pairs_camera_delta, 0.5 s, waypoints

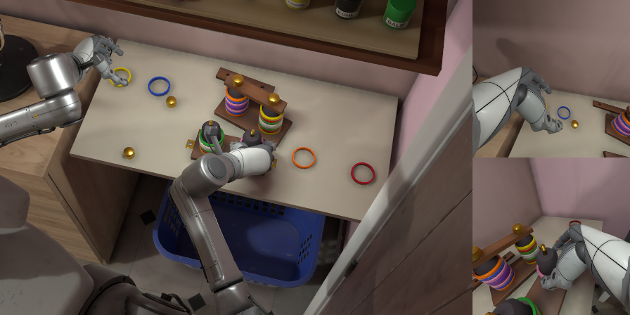R 42 -34 1368, -2 -30 96, 100 4 4, 37, tips 12 11 134, 16 82 136, 7 47 76, -11 44 68. L -269 -214 1320, 54 24 80, 25 87 -43, 45, tips 12 -9 134, 16 -93 135, 7 -47 80, -11 -43 71. Base. Camera 1287, 2 -45 -89

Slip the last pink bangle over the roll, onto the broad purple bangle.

R: position x=+1 y=-2 z=-5 rotation rx=-0.1 ry=+0.0 rz=+0.0 grip=+3 thumb thumb_x=+0 thumb_y=-3 thumb_z=+0 index index_x=+0 index_y=+2 index_z=+0 middle middle_x=+0 middle_y=+0 middle_z=+0 ring ring_x=+0 ring_y=+0 ring_z=+0 | L: position x=+31 y=+2 z=+94 rotation rx=-0.1 ry=+0.0 rz=+0.0 grip=-1 thumb thumb_x=+0 thumb_y=+0 thumb_z=+0 index index_x=+0 index_y=+1 index_z=+0 middle middle_x=+0 middle_y=+0 middle_z=-1 ring ring_x=+0 ring_y=+0 ring_z=+0 | base forward=+0 left=+0 turn_left=+0.0
